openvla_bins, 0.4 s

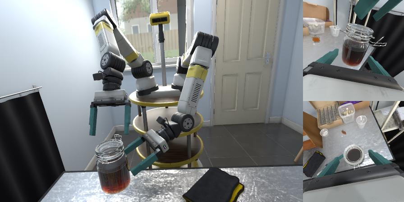R -144 104 525, 2 96 -29, -99 6 12, 110. L -82 220 562, -81 51 -29, -45 -21 87, 110. Camera 432, -9 -96 -28

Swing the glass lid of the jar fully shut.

127 76 140 128 128 129 254 170 88 141 134 131 114 255
